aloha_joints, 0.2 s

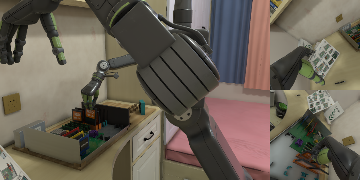R joints 72 56 -87 94 105 -48 -54, 489 -205 143, 10 0 -99, 21 98 2, 2, tips 14 37 124, 22 53 126, 5 54 125, -10 43 55, -22 42 51. L joints 89 104 -41 120 104 -96 21, 284 429 473, 0 -2 -100, -100 0 0, 96, tips 15 12 123, 21 -106 124, 4 -106 125, -13 -107 122, -28 -104 102. Torso joints 457. Base. Camera -54 852 531, 27 -93 -25, -96 -28 -1
[1.560, 1.809, -0.712, 2.093, 1.814, -1.676, 0.373, 1.00, 0.015, 0.012, 0.123, 0.021, -0.106, 0.124, 0.004, -0.106, 0.125, -0.013, -0.107, 0.122, -0.028, -0.104, 0.102, 1.253, 0.983, -1.510, 1.638, 1.839, -0.843, -0.943, 0.02, 0.014, 0.037, 0.124, 0.022, 0.053, 0.126, 0.005, 0.054, 0.125, -0.010, 0.043, 0.055, -0.022, 0.042, 0.051, 0.457, 0.000, 0.000, 0.000]

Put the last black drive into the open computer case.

[1.560, 1.809, -0.712, 2.093, 1.814, -1.676, 0.373, 1.00, 0.015, 0.012, 0.123, 0.021, -0.106, 0.124, 0.004, -0.106, 0.125, -0.013, -0.107, 0.122, -0.028, -0.104, 0.102, 1.248, 0.978, -1.510, 1.629, 1.846, -0.850, -0.946, 0.00, 0.017, 0.056, 0.116, 0.020, 0.042, 0.121, 0.005, 0.046, 0.121, -0.010, 0.043, 0.056, -0.021, 0.042, 0.051, 0.457, 0.000, 0.000, 0.000]
